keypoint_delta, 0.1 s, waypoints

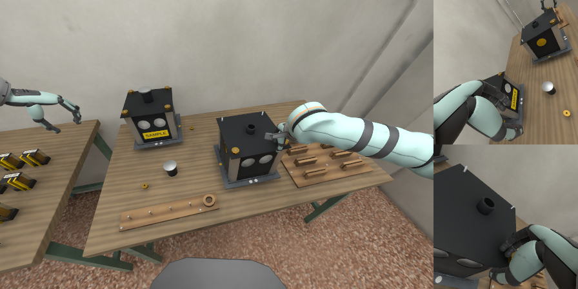R 208 394 360, 1 100 0, 17 0 99, 31, tips 13 17 104, 18 61 105, 4 59 105. L -409 274 326, 0 100 0, -60 0 -80, 36, tips 13 -15 105, 18 -63 106, 3 -64 105. Base. Head 2 42. Camera 1395, 0 74 68, 100 0 0

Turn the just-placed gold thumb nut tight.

R508502508502499494496500504t500499500i500500500m501507502 L501500501496499497502499503t500499500i500500500m500500500 B500500500 E501500
